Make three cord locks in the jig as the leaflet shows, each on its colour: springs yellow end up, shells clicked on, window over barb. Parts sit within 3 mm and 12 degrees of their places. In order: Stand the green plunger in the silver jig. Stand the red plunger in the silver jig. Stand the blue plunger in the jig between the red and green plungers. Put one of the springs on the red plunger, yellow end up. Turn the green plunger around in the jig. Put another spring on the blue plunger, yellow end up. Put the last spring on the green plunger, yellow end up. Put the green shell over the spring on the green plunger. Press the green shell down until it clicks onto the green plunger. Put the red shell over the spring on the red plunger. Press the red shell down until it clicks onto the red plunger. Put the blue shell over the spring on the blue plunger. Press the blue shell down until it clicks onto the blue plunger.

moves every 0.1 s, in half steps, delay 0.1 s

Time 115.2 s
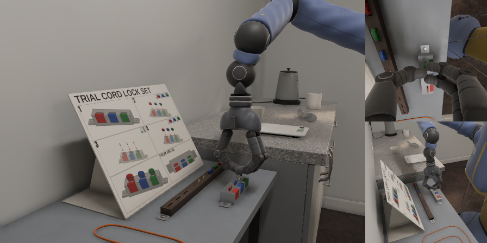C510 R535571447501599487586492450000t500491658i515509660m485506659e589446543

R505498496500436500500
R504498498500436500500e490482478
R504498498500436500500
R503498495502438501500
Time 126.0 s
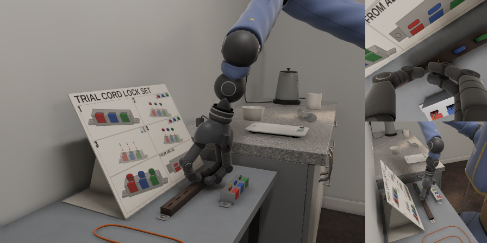C510 R509577447475597508585518549005t500486659i515513660m485513660e573437521

hold
R501500498
hold
hold
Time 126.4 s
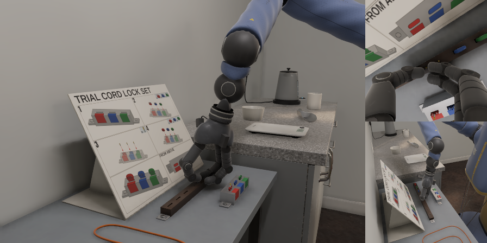C510 R509577446475597508585518549005t500486659i515513660m485513660e573437521

hold
Rt500505500i500496501m500496501
hold
Rt500505500i500495500m500495500
Rt500500499i500499499m500499499
Rt500501499i500498499m500498499
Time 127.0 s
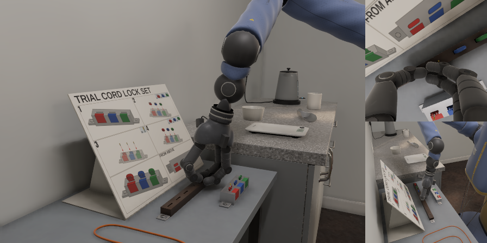C510 R509577446475597508585518549000t500491659i515508660m485509660e573437521

Rt500501499
hold
hold
hold
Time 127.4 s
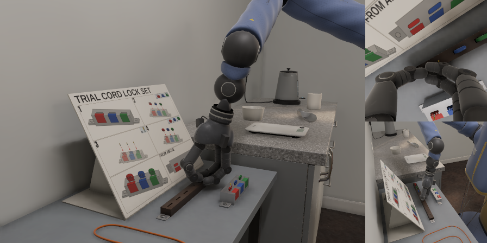C510 R509577446475597508585518549000t500491658i515507660m485508659e573437521

hold
Rt500498500i500502500m500502500
Rt500495501i500505501m500505501
Rt500494501i500505501
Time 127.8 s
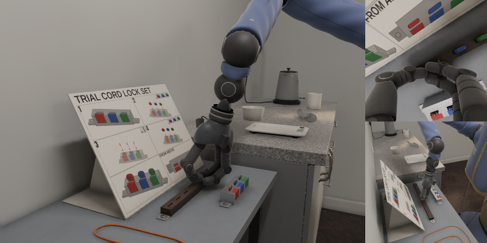C510 R509577446475597508585518549000t500491658i515508660m485508659e573437521

hold
Rt500498500i500502500
hold
hold
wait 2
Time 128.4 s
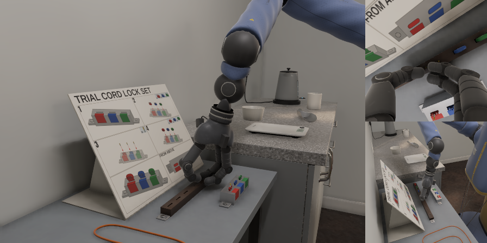C510 R509577446475597508585518549005t500485659i515513660m485512660e573437521

R499496497501500498500
R499496497502502497500
hold
hold
hold
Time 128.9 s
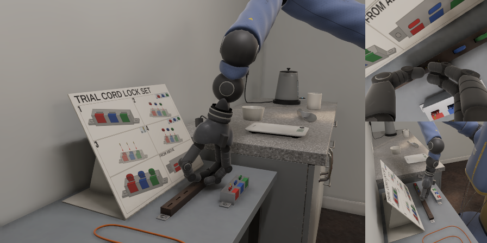C510 R509577446477597509586516549005t500485659i515513660m485512660e572437520

hold
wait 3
R501498498501498503500
hold
hold
